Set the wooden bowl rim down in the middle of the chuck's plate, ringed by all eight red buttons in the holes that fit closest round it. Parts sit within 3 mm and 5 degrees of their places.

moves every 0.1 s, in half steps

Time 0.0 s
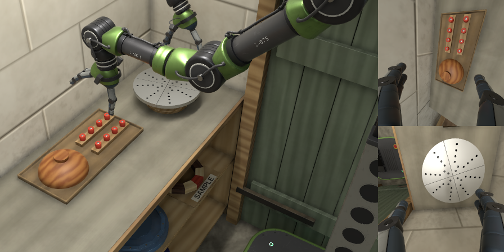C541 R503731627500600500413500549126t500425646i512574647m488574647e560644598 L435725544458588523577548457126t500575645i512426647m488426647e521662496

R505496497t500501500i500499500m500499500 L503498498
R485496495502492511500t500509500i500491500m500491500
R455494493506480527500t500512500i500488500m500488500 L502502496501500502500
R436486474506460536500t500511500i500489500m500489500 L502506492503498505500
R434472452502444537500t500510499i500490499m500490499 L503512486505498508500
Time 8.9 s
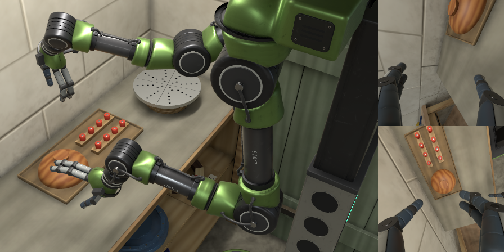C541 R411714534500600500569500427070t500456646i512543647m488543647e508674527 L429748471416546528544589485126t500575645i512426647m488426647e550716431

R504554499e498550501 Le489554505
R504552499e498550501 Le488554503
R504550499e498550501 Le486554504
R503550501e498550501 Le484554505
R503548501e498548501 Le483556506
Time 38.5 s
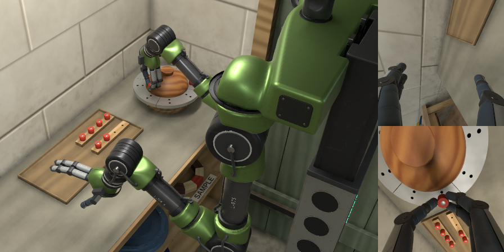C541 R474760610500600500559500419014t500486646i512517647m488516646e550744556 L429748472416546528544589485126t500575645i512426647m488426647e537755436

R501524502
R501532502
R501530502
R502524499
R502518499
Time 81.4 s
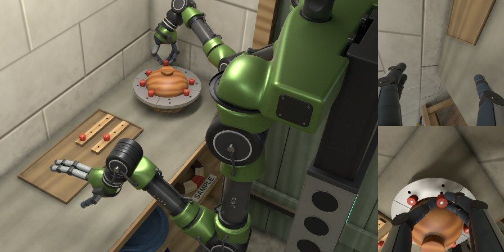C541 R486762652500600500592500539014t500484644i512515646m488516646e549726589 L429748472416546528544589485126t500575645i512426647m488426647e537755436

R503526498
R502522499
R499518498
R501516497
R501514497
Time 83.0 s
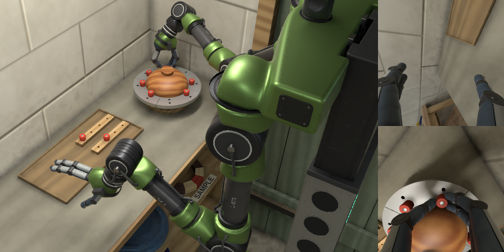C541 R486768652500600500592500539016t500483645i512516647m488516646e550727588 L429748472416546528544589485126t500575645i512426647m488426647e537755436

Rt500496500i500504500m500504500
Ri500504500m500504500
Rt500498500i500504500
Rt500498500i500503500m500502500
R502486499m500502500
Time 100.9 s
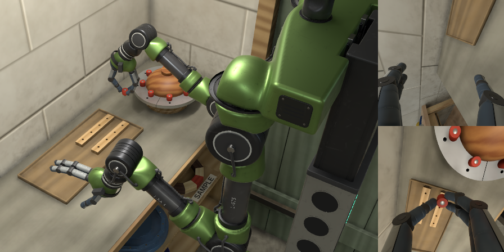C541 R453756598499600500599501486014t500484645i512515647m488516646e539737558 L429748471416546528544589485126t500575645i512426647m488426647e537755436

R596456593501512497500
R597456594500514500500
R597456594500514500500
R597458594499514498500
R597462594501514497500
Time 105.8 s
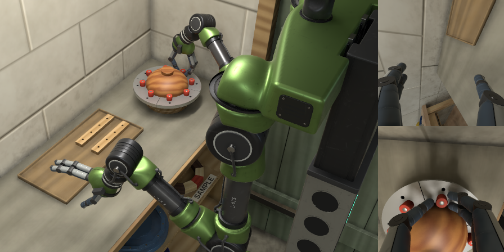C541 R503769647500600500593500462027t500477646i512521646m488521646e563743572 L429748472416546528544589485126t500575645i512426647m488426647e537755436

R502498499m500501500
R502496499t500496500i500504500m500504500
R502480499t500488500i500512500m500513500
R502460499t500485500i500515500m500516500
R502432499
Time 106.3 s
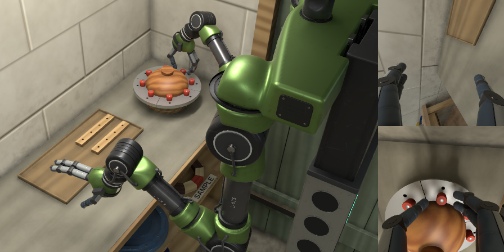C541 R503765647500600500593500462052t500465646i512534647m488534647e563742572 L429748472416546528544589485126t500575645i512426647m488426647e537755436

R501410497
R502390492
R502378482m500501500
R504380459
R505390437
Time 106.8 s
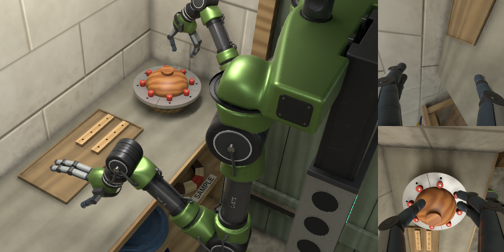C541 R504742643500600501593500462060t500461646i512538646m488538646e558738578 L429748472416546528544589485126t500575645i512426647m488426647e537755436

R505414420
R505434420
R506458436
R505474456
R504488476
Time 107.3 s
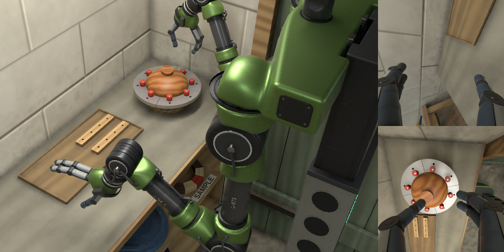C541 R504730630500600501593500462060t500461646i512538646m488538646e556738576 L429748472416546528544589485126t500575645i512426647m488426647e537755436

R501494487
hold
hold
hold
hold
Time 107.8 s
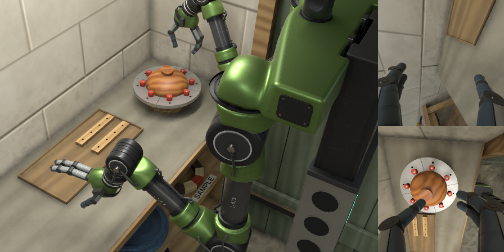C541 R504730629500600500593500462060t500461646i512538646m488538646e556738576 L429748472416546528544589485126t500575645i512426647m488426647e537755436

hold
hold
hold
hold
hold
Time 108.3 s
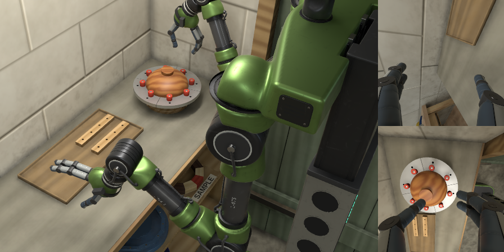C541 R504730629500600500593500462060t500461646i512538646m488538646e556738576 L429748472416546528544589485126t500575645i512426647m488426647e537755436

done
